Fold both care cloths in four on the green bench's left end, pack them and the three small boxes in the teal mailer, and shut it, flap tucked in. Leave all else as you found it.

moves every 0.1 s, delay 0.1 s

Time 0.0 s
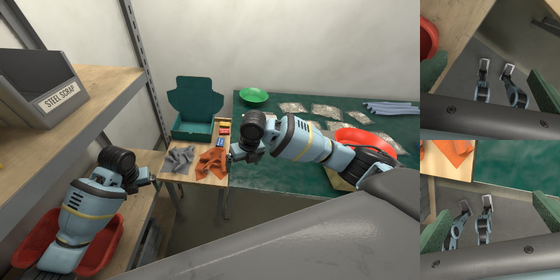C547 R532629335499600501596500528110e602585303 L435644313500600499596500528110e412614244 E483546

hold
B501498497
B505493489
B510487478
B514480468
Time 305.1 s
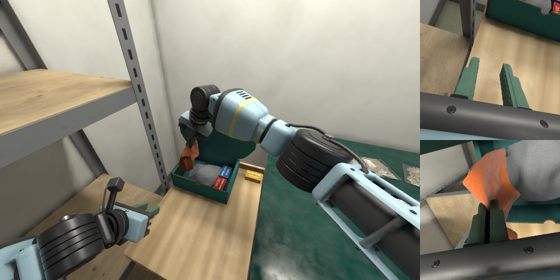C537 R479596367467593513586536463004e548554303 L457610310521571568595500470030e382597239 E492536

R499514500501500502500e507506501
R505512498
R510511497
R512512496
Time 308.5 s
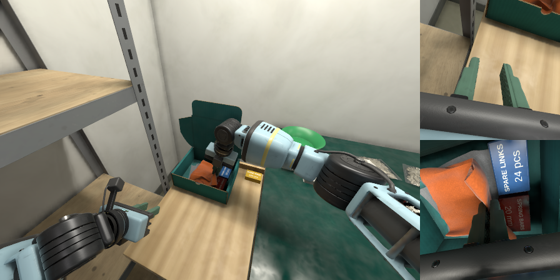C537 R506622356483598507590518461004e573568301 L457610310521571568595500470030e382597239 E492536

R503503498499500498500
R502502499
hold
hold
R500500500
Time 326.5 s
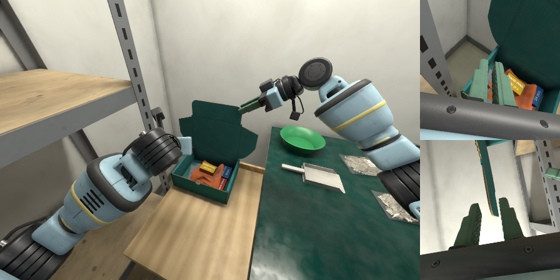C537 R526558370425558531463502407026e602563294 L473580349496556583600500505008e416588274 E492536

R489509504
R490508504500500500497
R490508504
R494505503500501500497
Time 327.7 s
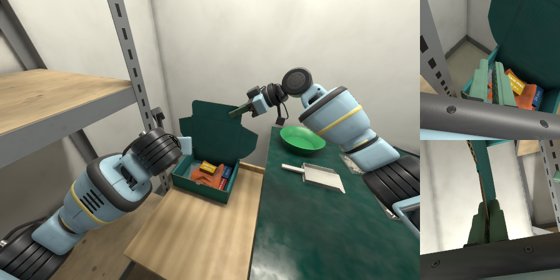C537 R519563373425558532462501407003e597565296 L473580349496556583600500505008e416588274 E492536

hold
R500500500498500501497 L500499503
R501500501495500502500e499496501 L501497507500499500503
R501500502494500503500 L502495513500498500503
R501500502494500503504 L502493517501497500497
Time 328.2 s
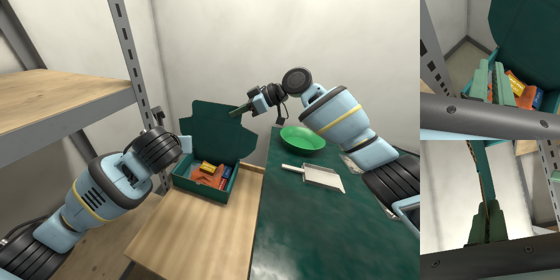C537 R519563373424558529462496408003e596564297 L473579352495556583600500506011e418586275 E492536

R501500502493500503500 L502493520501497500500
R501500502493500503500 L501493522501496500489
R501500501494500503500 L501493523502496501500e510487509
R501500501494500503500 L501494522502496501500
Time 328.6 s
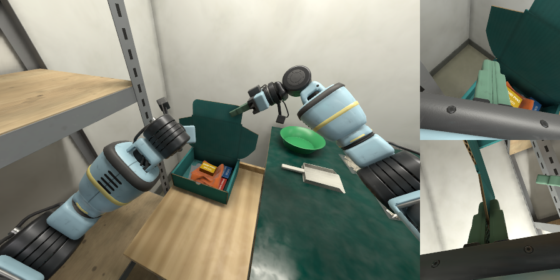C537 R520563374421557523462486408003e594563298 L474576361490555583599500512000e423582279 E492536

R500500502493500503500 L500495522501496500500
R500500501494500503500 L500497523501497500500
R500500500496500502500 L498498523501497500500
L498498523501498500500
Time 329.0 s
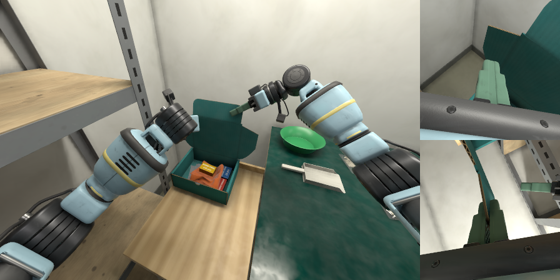C537 R520563374419556519463477410003e592562298 L474575370486553583599500517000e428578281 E492536

L497498523501498500500
L497499522501498500500
L497499521501498500500
L497499519
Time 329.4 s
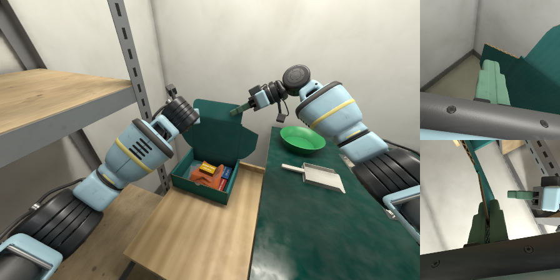C537 R520563374419556518463476410003e591562298 L473574382482552583598500521000e434572284 E492536

L497499514501499500500
L498500509
L499500504
hold
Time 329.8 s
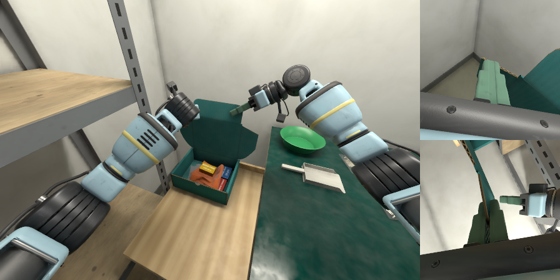C537 R520563375419556518463476410003e591562298 L472574387481552584598500522000e437570284 E492536

hold
hold
L499501512
L497502523
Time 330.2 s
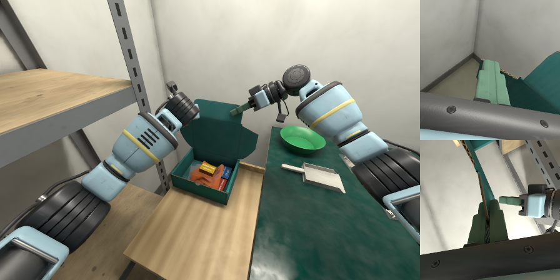C537 R520563375419556518463476410003e592562299 L471574390481551584598500522000e438569285 E492536

L498503522
L499504516
L499506509
L500508503
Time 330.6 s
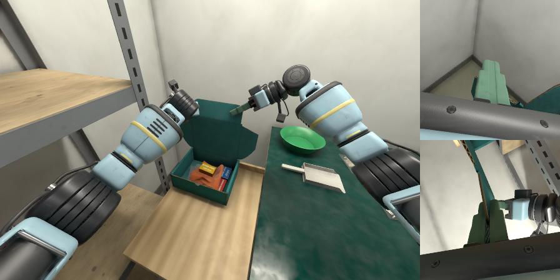C537 R520563375419556518463476410003e591562298 L471576397481552584598500522000e443564286 E492536

L500509500
L500506500
L498503498
L497502496e492502500
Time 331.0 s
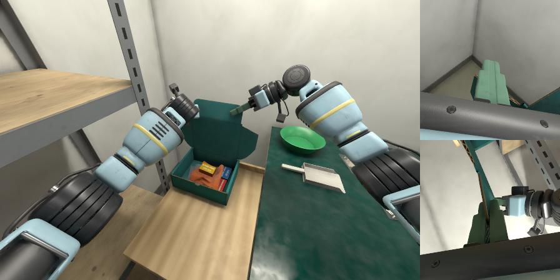C537 R520563374419556518463476410003e591562298 L471578397481551584598500522000e443566286 E492536

L497502494
L497502493
L498502493
L498502493
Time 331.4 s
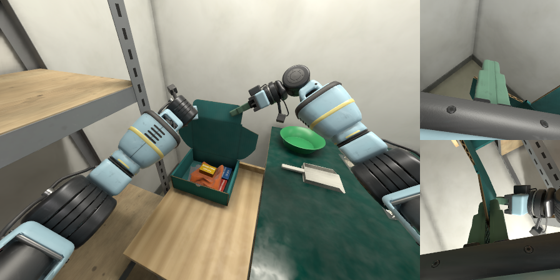C537 R520563374419556517464476410003e591562299 L469578394481551584598500522000e440567285 E492536

L499502492
L500502492
L501502492
L502502492
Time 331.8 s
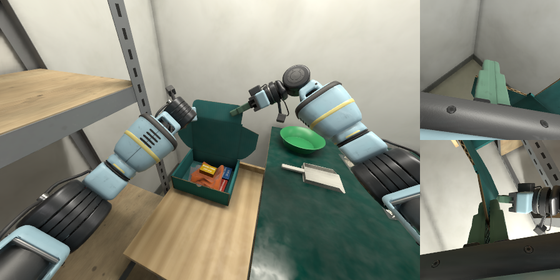C537 R520563374419556517465476410003e591562299 L469578391481551584597500522000e437570285 E492536

L502502492
R500500502500502500504 L503502493
R499500502 L503503495
hold
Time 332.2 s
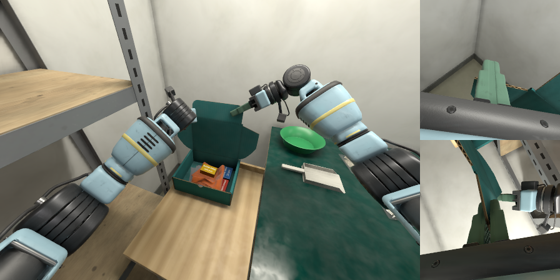C537 R520563374419556517465476410004e591562299 L469578389481551584597500522000e435571284 E492536

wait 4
R499500502500502501490
hold
L501503497
L500503495
L500503494
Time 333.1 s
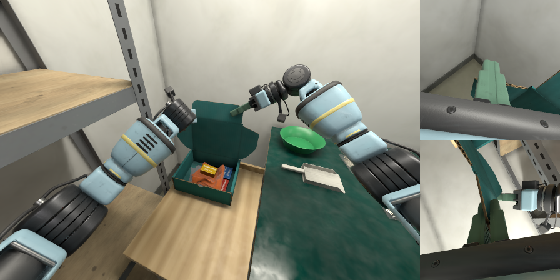C537 R520563374419556516465476409004e591562299 L469578388481551584598500522000e435572284 E492536

L501503493
L502503493
L503503493
L503503493
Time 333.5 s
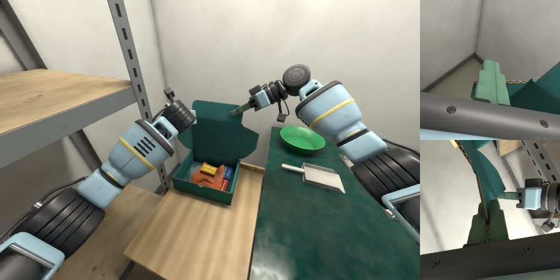C537 R520563374419556516465476409003e591562299 L469578386481551584597500522000e433573283 E492536

L504503493
L504504493
L505504493
hold
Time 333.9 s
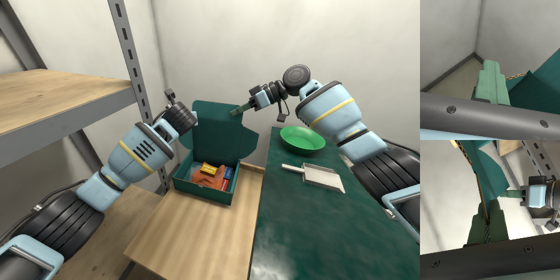C537 R520563374419556516465476409003e591562299 L470578383481551584597500522000e433575283 E492536

hold
hold
L504503496
L506503493
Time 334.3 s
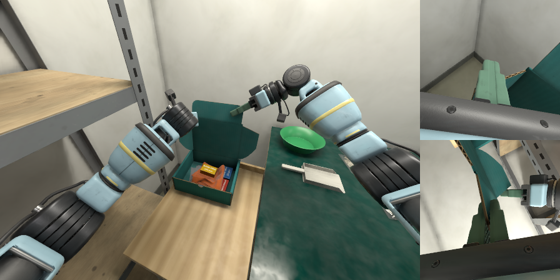C537 R520563374419556516465476409003e591562299 L471578382481551584597500522000e433575283 E492536

L508504493
L508505494
L509506494
L510507495
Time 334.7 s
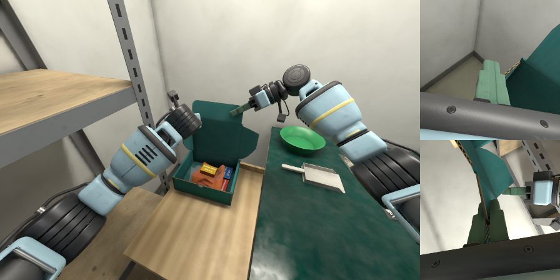C537 R520563374419556516465476409003e591562299 L474578380481551584597500522000e434577282 E492536

L510508496
L510509497
L510506498e505498501
R499500501500501500500 L509504499
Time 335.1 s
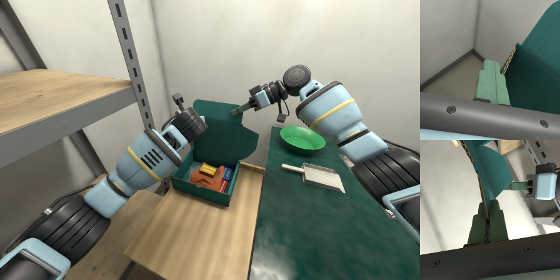C537 R520563374419556517464476410003e591562299 L478580378481551584597500522000e436577282 E492536

L508504500
L507505500
hold
hold
